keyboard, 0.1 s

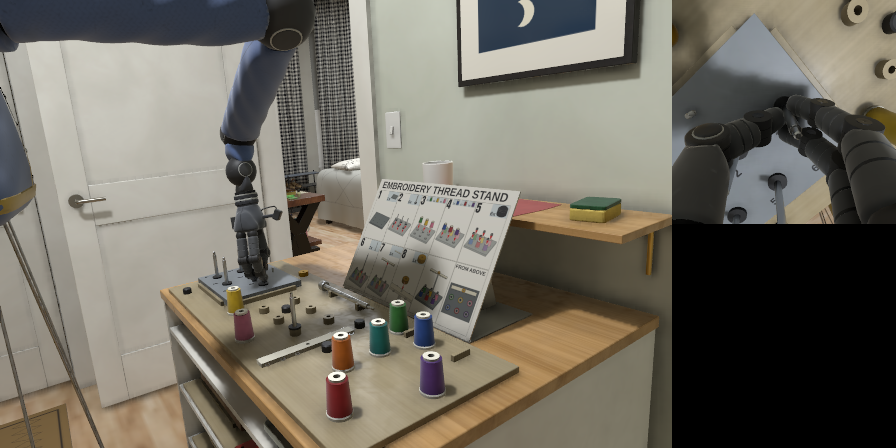R -224 362 1142, 9 99 -14, -21 -12 -97, 0, tips 0 -10 176, 15 12 178, -15 5 175. Camera 422, -2 21 98, 100 8 0

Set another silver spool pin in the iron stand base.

> thumb 0 -1 0 index 0 1 0 middle 0 1 0
